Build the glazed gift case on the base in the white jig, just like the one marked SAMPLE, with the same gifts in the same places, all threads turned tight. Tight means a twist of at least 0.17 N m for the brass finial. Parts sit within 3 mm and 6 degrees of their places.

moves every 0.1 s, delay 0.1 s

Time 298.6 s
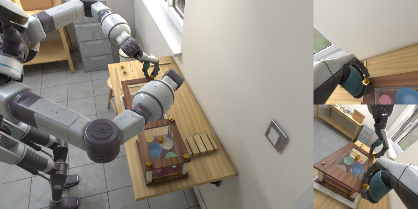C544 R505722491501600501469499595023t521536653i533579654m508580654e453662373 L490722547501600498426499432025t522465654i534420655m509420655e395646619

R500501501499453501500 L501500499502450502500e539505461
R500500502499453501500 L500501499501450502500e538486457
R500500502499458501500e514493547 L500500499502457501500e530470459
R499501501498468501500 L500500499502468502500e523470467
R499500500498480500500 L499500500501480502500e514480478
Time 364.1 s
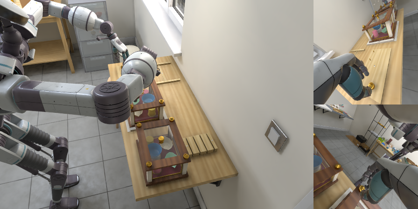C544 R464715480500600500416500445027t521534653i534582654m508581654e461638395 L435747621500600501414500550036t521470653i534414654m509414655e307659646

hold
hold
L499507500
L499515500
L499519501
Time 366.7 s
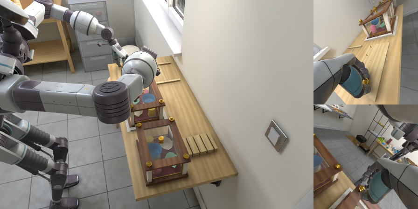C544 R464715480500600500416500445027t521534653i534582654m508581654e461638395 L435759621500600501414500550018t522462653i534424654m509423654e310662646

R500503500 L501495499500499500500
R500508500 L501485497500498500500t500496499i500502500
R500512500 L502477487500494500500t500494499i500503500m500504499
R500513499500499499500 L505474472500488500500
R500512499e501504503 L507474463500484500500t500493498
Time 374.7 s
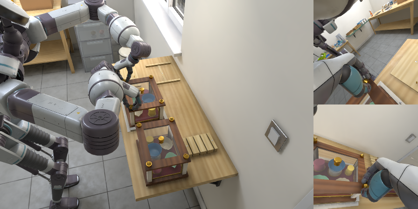C544 R464724480500600501598500481014t521540653i533573654m509575654e453649372 L450724537501600498600499491014t523461653i533427654m508426654e405647610

hold
hold
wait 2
R501500498499497500500t500508498i500498499m500498499 L499500498501497500500t497493498i500502500m500503499
R502500498499493500500t500501500i500499500m500499500 L499499497501493500500t500499500i500501500m500501500
R502499498499485500500t500499500i500501500m500501500e492493485 L499498498501485500500t500501500i500499500m500499500e495499504
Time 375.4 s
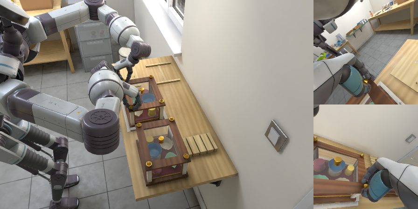C544 R464724480500600500599500483014t521540653i533573654m509575654e454649373 L450724537501600499600499493015t523461653i533427654m508425654e405647610

R501498498499476500500 L499498498501476500500
R500499498500466500500t499501499i500502500m500502500 L500498499500465500500t499500500i500499500m500499500e481502518
R499501498500457501500t499501499i500502500m500502500 L499500500500456500500t499500500i500499500m500499500
R500500498500454501500t499500499i500503500m500503500e470494456 L500499502500452500500t500501500i500498500m500497500e466503529
R500500498501454501500m500502500 L499500501499452500500t500501499i499498499
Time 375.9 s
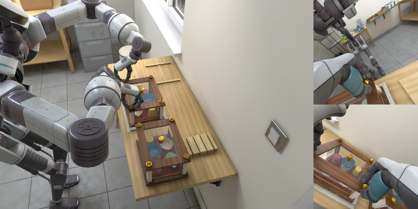C544 R465724480501600499595500532020t522536653i533575654m509577654e445647359 L449723536501600501590499543019t522464654i534425654m508424654e398648617

R499500499501458501500 L499499501499457500500e463500527
R499501499501463501500e486488483 L499500502499461500500
R500500500501466501500e493481494 L500499501499464499500
R501500499501469501500 L500500501499467499500i501499501m500499500
R501500499501471501500 L500500501499470499500t500499500i501498501
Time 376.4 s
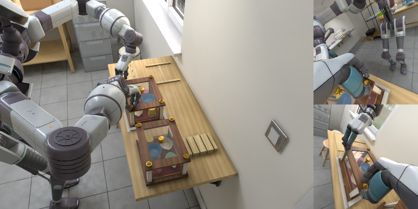C544 R464724480501600498549501587022t521536653i533577654m509579654e437640348 L449723536500600501534499594023t522465653i533423653m508422654e380647630

R501500500501472501500 L499500501499471499500e474495513
R501500500501472501500e505496507 L499499500499471499500
R501500500501472501500 L499499500499471499500t499500500m501499500
R501499500500472501500 L500499500499471499500
R500501500500473502500 L499501500500471500500
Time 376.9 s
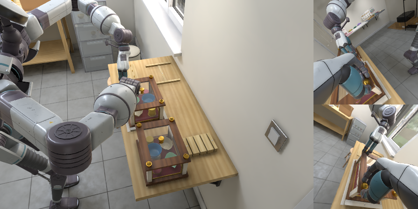C544 R465723480502600500498500600022t521536653i534578655m509579654e438638349 L449723536500600500480500598023t522464653i534421654m508420654e367643636

R501500501500473501500i499498499e512509514 L500500500500471499500i500499500e486485504
R501500500500473501500 L500499500500472499500e486491505
R500500500500474501500 L499499500500473499500
R501499501500474500500 L499499500500472499500
R500502501499473500500i500496500 L499501499500471499500
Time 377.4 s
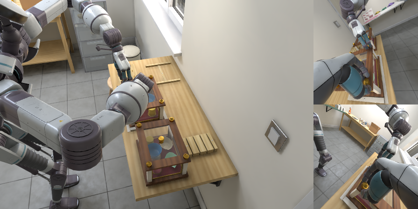C544 R465723480501600501451499587023t521536652i533579654m509579654e444643357 L449723536500600500433500574024t521465653i534420654m509420654e360639639

R501500501499472501500i500497500 L501500500501471499500
R501500501499471501500e516502527 L501500500501469500500e508508499
R501500501499468500500 L501499500501466499500
R501500500499465500500e517500533 L501499500501463499500e522507492
R501499501499460500500 L501499500501458499500
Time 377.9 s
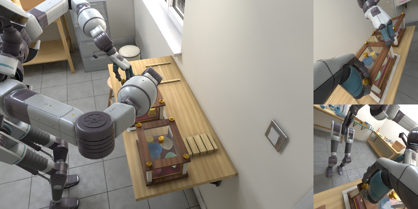C544 R464723480501600501413500550022t521536652i533577655m509579654e451647369 L449723536499600499404500526024t521465653i534420654m509420654e362643638

R501500501499456500500e517497542 L501500500502453499500e546505479
R501500502499454500500i500498499 L502500499502451500500
R501500501499453500500e514494541 L502499499502450500500e557504466
R500502501498460500500 L501501499502458500500
R500501501498469500500 L501500499503469500500
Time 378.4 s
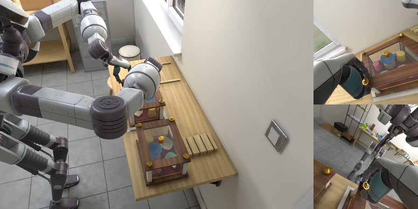C544 R465723480500600502404500472021t521536652i533576654m509580654e460646388 L449723536500600497417499445024t521465653i534420654m509420654e384647627

R499501501499481500500e504497516 L500501500503481500500
Ri500501500 L500500500502492500500
hold
hold
R500500501500501500500t501499501i500502501 Li500499500
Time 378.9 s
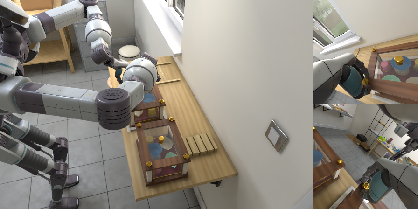C544 R465724480500600501416500445021t521536652i533576654m509580654e461645395 L450724536501600499438500422024t521465653i534420654m509420654e394649621

R500500501500502500500t501502501i500498501m500497501 L500500500500501500500t500497500i500503500m500504500
R500500500500502500500t500504501m500496501 L500500500500502500500t500496500m500505500
R500500500500502500500t500505500i500495500m500495500 L500500501500503500500m500505500
R500500500500503500500t500506500i500500499m500500499 L500500500500504500500t500497501i500504501m500499500e497496502
R500500500500506500500t500503499i500498499m500497499 L500500500500505500500t500502500e496495503
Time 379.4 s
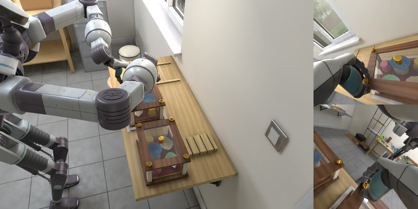C544 R465724480500600501415500447018t521538654i534576655m509577655e461645395 L450724536501600500435500424019t522462653i534423654m509423655e393649621

R500501500500513500500t501508498i499496499m500495498 L500500500500512500500i500505500e490494507
R500501500500521500500t501513496i499492498m499492497 L500501500500521500500t500495499i499501499m500504499
R500500500500532500500t502514496m499492497e493502476 L499500500500534500500t500490498i499503498m500506498
R500500499501541500500 L499499500499544500500t501486497i499504498m499508498
R500500500501545500500i499493498m500492497e486502460 L499499501499548499500t500487496i499505498e446495530
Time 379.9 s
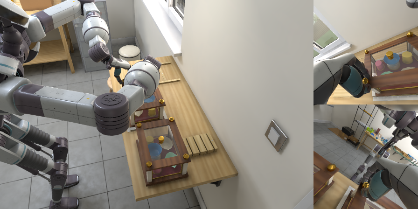C544 R465724480500600500403500477014t521540653i534574654m509576654e460646389 L450724535500600501414500448016t522461653i533425654m509423654e385646627

R500500500501545500500t501513496 L499499501499548499500t500487496
R500500500501541500500e483500461 L500499501498544499500m500507497e457494519
R501500500502538500500 L500499501498540500500
R501500500502535500500e482497465 L500499501498537500500t499488497
R501500500502530500500 L501499501498532500500e487488504
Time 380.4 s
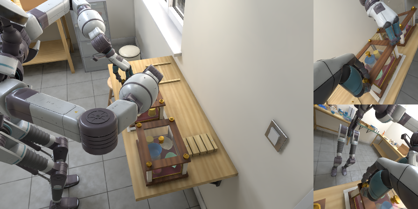C544 R465724480500600499415501552014t523541653i534574655m509576654e452647369 L449724536500600502404500528014t523459653i533426654m508424654e363643638

R501500500502526500500 L501499501498528500500e495482500
R501500500501525500500 L501499501499527500500
R501500500501526500500 L501500500499527500500
R501500500501526499500 L501500500499526501500e509494496
R501500500501525499500e487491481 L501499500499526501500t498488496i500504499
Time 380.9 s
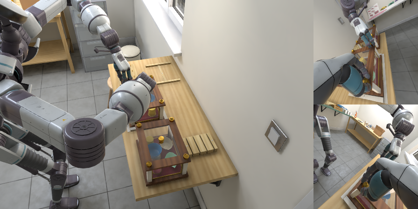C544 R464724480500600500451500587013t523541653i535574655m509576654e444644357 L449724536501600501433500575014t523460653i533426654m508424654e361636638

R501500500501525499500t498513496m500494498 L501499500500527500500
R502499501501526499500 L502499499500528500500
R501500500501526500500e490485490 L501500499500528501500e518514494
R501499500501526499500 L501500499500528501500
R501500500501527499500e492491493 L501500499500529501500e523509490
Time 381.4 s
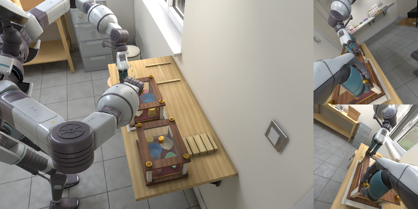C544 R464724480500600500497500600013t523541653i535574655m509575654e438638350 L449724536501600500478500598014t522460653i534427654m509424654e367640636

R501500501500527499500 L501500499500529501500
R502500500500527499500e496518492 L501500499500529501500
R502500500500527499500 L500500499501529501500e526504486
R502500500500529499500 L500500498501531501500t497487496i499502499
R502500500500532499500 L501500498501535501500e532500480
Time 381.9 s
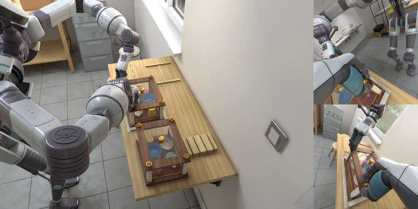C544 R464724480500600499546501589013t522540653i534573654m509575654e436640347 L449724537501600499531500595014t522460653i534427654m509425654e378645631

R502500500500535499500 L500501499501538501500
R502499500500539499500 L500500498502542501500e536498474
R502499500500543499500 L500500498502546501500
R502500500500546499500e528505542 L500500498502548501500e537495469
R502499500499545499500 L500500498502548501500
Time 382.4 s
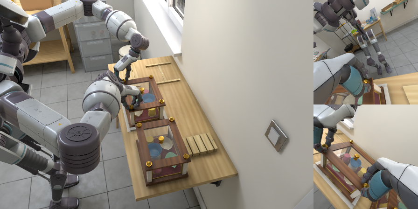C544 R464724480499600500592501540014t522540653i534573654m509574654e443646356 L449724537501600499586500550014t521460653i533427653m509425654e395645619

R502499500498537499500e525503544 L499500498502540500500e524494476
R502499500498527499500 L499500498502528500500
R501499499498515499500 L499499498502515500500
hold
hold
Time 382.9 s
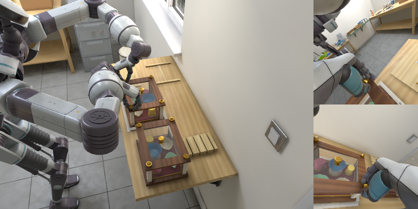C544 R464724480500600501598500482014t521539653i534572654m509574654e453648373 L450724536501600499600499492014t521460653i533427654m509425654e405643609

hold
R501499499499497500500t500508498i499498499m500498499 L498500499501497500500t499493498i500501500m500503499
R501499499499493500500t500499500i500499500m500499500 L498499499501493500500t500499500i500501500m500501500
R501498499500485500500i500501500m500501500e492494484 L499498499500485501500t500501500i500499500m500499500e494500506
R501497498500477500500 L499498499500476501500
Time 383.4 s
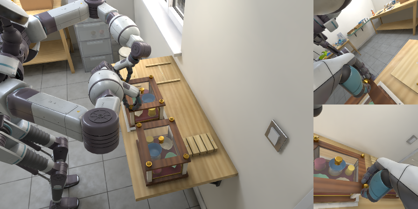C544 R465724480500600499599500486015t521537654i534572654m509574654e453648372 L450724536501600500600499496015t521461653i534426654m509425654e405644610

R500498498500466500500t500501500i500502500m500502500 L499498499501465500500t500500499i500499500m500498500e481503519
R499499499500457500500t500500499i500502500m500502500e473495456 L499499500500456500500t500500499i500499500m500498500e473503525
R499500498500454500500t499498499i500504500m500504500 L499499501500452500500t501500500i500498500m500498500
R500499498500455501500t499498499 L499500501499452500500t501500500e462502530
R499500499501459501500i500502500 L499501501499457500500m500499500
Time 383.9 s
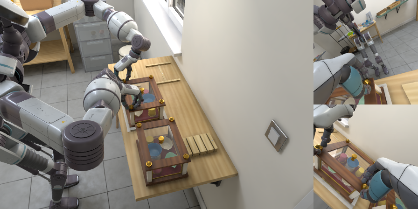C544 R465724480501600498588500547021t521535653i534575654m509577654e443645355 L449723536500600501581499559020t521464653i534424654m509423654e395644620

R500500499502463501500t500501500i500501500e485488483 L500499501499462499500e466499523
R500501499501466501500i500502500m500501500e492482492 L499501501499465499500
R501499499501469501500i500503500 L499500501499468500500
R501499500501471501500t500501500m500501500 L499500501499470500500e471495516
R501499500501472500500t500501500 L499500500499471499500t500499500m500499500
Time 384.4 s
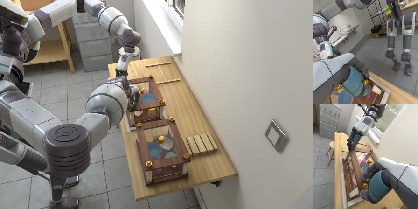C544 R464724480501600499540501592024t521534653i534579654m509580654e436638348 L449723536500600501524499597022t521465653i534423654m509422654e378644631

R501500500501472500500e504496507 L499500500499471499500i500499500e476491511
R500501500500473501500 L499500500499471499500i500498500m500499500
R501500500500473501500 L500499500500471499500m500499500
R500500500500472501500 L499500500500471499500e482484506
R500500500500473501500 L499500499500472499500
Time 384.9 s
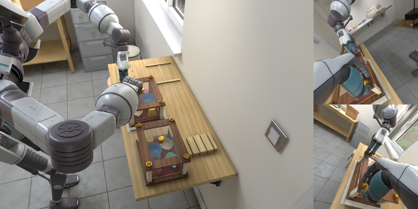C544 R465723480501600500490500599024t521535653i534580654m509580654e439638351 L449723536500600500470499595023t521464653i534421654m509421654e366638636

R500500501500474501500 L499500499500473499500
R500500501500475501500e513507518 L499500500500474500500t500501500e492494503
R500500500499475500500 L500500500500474500500
R500500501499475500500 L500500500500474499500i500499500
R500501501499474501500e514505521 L499501500500474499500
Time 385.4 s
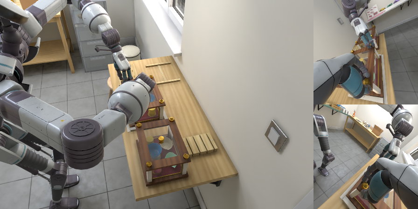C544 R465723480501600501445500584024t521535653i534580654m509580654e445644358 L449723536499600500428499569024t521464653i534421654m509420654e362633637

R501500501500474501500 L500500500501473499500
R500500501499471500500e515502527 L501500500501469499500e510509498
R500500500499466500500 L501500499501464499500
R500500501499462500500e518499537 L501500499501460499500e528507489
R500501501499457500500 L501501500501455500500
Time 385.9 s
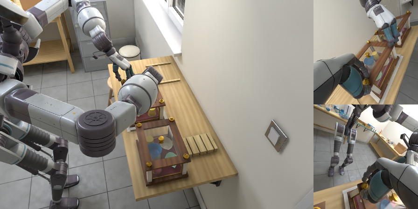C544 R465723480500600502411500545024t521535653i534580654m509580654e452646371 L449723536500600499402500520024t521465653i534420654m509420654e365638637

R501500501499454500500e517496544 L501500500501452500500e550503474
R500500501498453500500 L501500499502450500500
R500500501498455500500e512494539 L501499499503453500500e554503466
R500502501499464500500 L500502499503463500500
R500501501499475499500 L500502499503475500500
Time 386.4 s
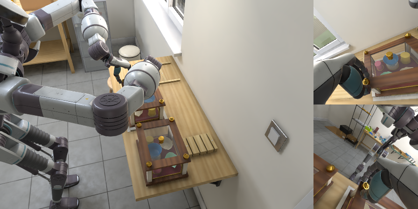C544 R465723480499600502406500466025t521535653i534580654m509580654e460645390 L450723536501600498421499438024t521465653i534420654m509420654e387641625

R499501500499487499500 L499502499502488501500
hold
R499500500
L500500500
Rt500502500i500499500m500498500 Lt500498500m500502500
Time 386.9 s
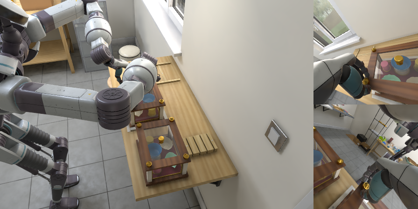C544 R465724480500600501416500445024t521535653i534580654m509580654e461645395 L450724536501600500437500422024t521465653i534420654m509420654e394643619

R500500500500501500500t500504500i500496500m500495500 Lt500495500i500503500m500504500
R500500500500502500500t500504500 L500500500500501500500
R500500500500502500500t500504500i500496500m500499500 L500500500500502500500t500496500m500504500e499496501
R500500500500503500500t500499500i500496500m500501499e500497500 L500500500500503500500t500501500i500503500m501500500
R500501500500504500500i500496500 L500500500500504500500i500503501
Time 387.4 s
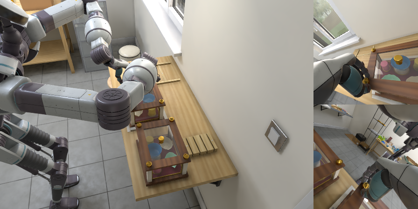C544 R465724480500600501415500447018t521538653i534576654m509578655e461645395 L450724536501600500436501423018t521461653i534423654m509424654e394642619

R501500500500507500500i499496500m500501500 L500500500500506500500i500503501m500499500
R500501500500514500500t501503500i499500500m500499500 L500501500500513500500i500505500
R500500500500523500500t501507498i499499499m500497499e496502485 L500500500500524500500t500495499i500501499m500502499
R500500500501534500500 L499500500499536500500t501491498i499503499m500504499e462494526
R500499500501542500500t500506499i499497499m500496499 L498500501499545500500t501486497i499504498m500507498
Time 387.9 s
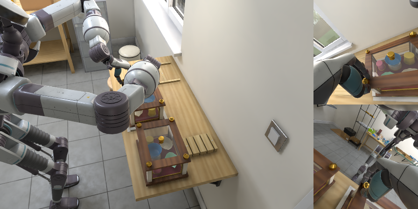C544 R465724480500600500404500473016t522540653i534575654m509579654e460645391 L450724536500600501417501444017t522461653i534426654m509423654e389641623

R499499500501545500500t500506499i499496499e486503461 L498499501499548499500t501487496i499505498m499507497e446497530
R500500501501544501500t500508498i499495498m499494498 L499499501498547499500t500487496i499506498m499508497
R500500501502540500500t500510497i499494498e483499462 L500499501498543499500e459494518
R501500501502537500500t500511497m499494498 L500499501498540500500
R501499501502533500500i499493498m500494498e484497470 L500499501498536500500
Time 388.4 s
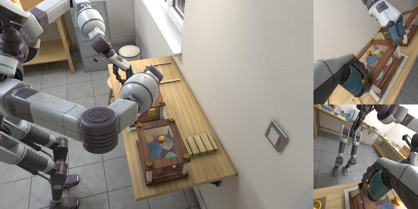C544 R464724480501600499413501549015t522541653i534574654m509578654e453646372 L449724536501600502403500524014t522459653i534427654m508423654e367638636

R501499501502528500500 L500499501498530500500
R501499501501525500500t499511497 L500499501498526500500e498482499
R501500501501524500500 L500499501499525501500
R502500501501523499500 L501499501499524500500
R501500501501523499500e488494482 L501500500499524500500e503511501
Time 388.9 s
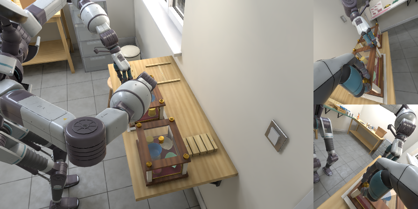C544 R464724480499600499447500585014t523541653i534574654m509577654e446644359 L449724536500600501429500571014t522459653i534427654m508423654e362630637

R502499501501523499500 L501499500500525500500e503529503
R502500501501523499500e489490486 L501499500500525501500t499487496e503534504
R502499501501524499500 L501499500500525501500
R503499501501525499500 L501499500500527500500
R502501500501525499500e492485492 L500501499500528500500
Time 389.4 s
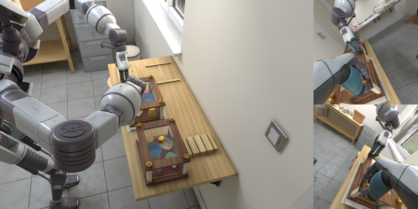C544 R464724480499600499489500599014t523541653i534574654m509577654e440639352 L449724536501600500468500595014t522460653i533427654m508424654e364641638

R503500501501525499500 L501500500500528501500
R502500501500526499500e494498493 L501500500500528501500e524506489
R502500500500526499500t498513496e495515492 L501500499501528501500
R503500500500527499500 L501499499501528501500
R503500500500528499500 L501499499501530501500
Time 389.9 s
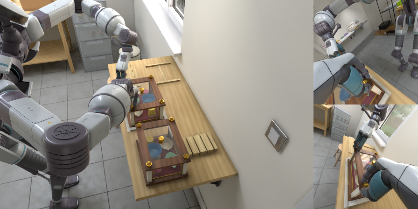C544 R464724480499600499536501593014t522540653i534573654m509577654e437638348 L449724536501600499520500598014t522461653i533428654m508424654e374646633

R503500500500531498500 L501500499501534500500e531503482
R503500500500534498500 L501500499501536500500t498486496i499503499
R504500499500537498500e514508517 L501499499502540501500e536499475
R504499499500541498500e521505527 L501500499502544501500e538496471
R504499499499545498500e526504537 L501500498502548500500e539490469
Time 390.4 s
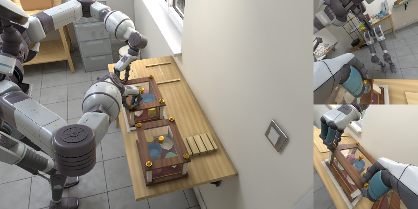C544 R464724480499600500584501555014t522540653i534573654m509577654e440644351 L449724537501600499576500565014t522461653i533428654m508424654e389649624

R503500499499547499500e530505546 L501500498502549500500e536487468
R503499499499542499500 L501499498502544500500
R503499499498532499500 L500499498502534500500e521493479
R502499498498521499500 L500499497502522500500
L499499497502510500500
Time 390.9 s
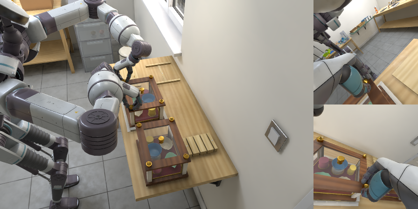C544 R464725481499600501599501486014t521540653i534572654m509577654e452647370 L450724537500600498600500496014t522461653i533427654m508425654e404645611

hold
Ri499497499
hold
R502499497499499499500t500507498i499498499m500497499 L499499498501499500500t498493498i500502499m500503498
R502499497499496499500t500499500i500499500m500499500 L499499498501496500500t499500500i500501500m500501500
R502498497499490499500i500501500m500501500e495494490 L499499498501489500500t500501500i500499500m500499500
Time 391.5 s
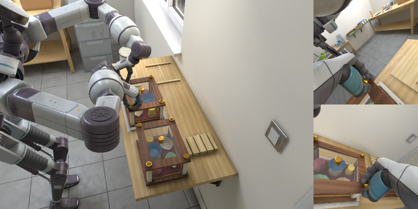C544 R464725481500600500598500483015t521539653i534572654m509577654e454647374 L450724536500600499600500492015t522461653i533427654m508425654e406644609

R501498497499482500500 L499498499501481500500
R500498498500471500500t499501500i500501500m500502500 L499498500501471500500t500500499i500499500m500498500e485502515
R500498498500461500500t499501499i500501500m500502500e475495457 L500499500500460499500t500500499i500499500m500498500
R500499498500455500500t499500499i500502500m500502500 L500499500500453499500t500501500i500497500m500497500
R500499499501454500500i500502499e471495459 L499499501500451500500t500501500e464503530
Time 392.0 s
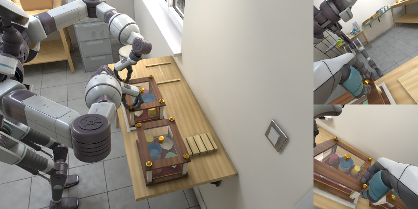C544 R465724480500600499597501524020t521536653i534574654m509578654e447645361 L449724536500600500594500535020t522464653i534425654m508423654e400645615

R500500499501457500500i500502499 L499500502499454500500
R500499499501462500500 L500500502499460500500t501500500e466499524
R500500499501465501500e489484488 L499500501499464500500
R502500499501468501500i500499500 L500500500499467499500t500499500i500498500
R502499499501471500500e497486498 L499500501499469499500
